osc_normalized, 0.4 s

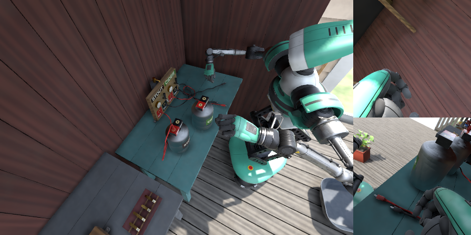R 396 -365 922, -28 10 -95, 32 95 0, 14, tips 17 26 106, 17 68 107, 6 43 75, -10 40 66, -21 39 60. L 491 334 1342, 78 -27 -56, -53 19 -83, 14, tips 17 -27 106, 17 -68 107, 7 -44 74, -10 -40 66, -22 -39 59. Base. Camera 582 675 1898, 10 -58 -81, -99 0 -11

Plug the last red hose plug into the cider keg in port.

[0.002, 0.001, -0.001, 0.000, 0.000, 0.000, 0.71, 0.000, 0.000, 0.000, 0.000, 0.000, 0.000, 0.000, 0.000, 0.000, 0.000, 0.000, 0.000, 0.000, 0.000, 0.000, 0.003, 0.001, -0.001, 0.000, 0.000, 0.000, 0.71, 0.000, 0.000, 0.000, 0.000, 0.000, 0.000, 0.000, 0.000, 0.000, 0.000, 0.000, 0.000, 0.000, 0.000, 0.000, 0.002, -0.001, -0.005]
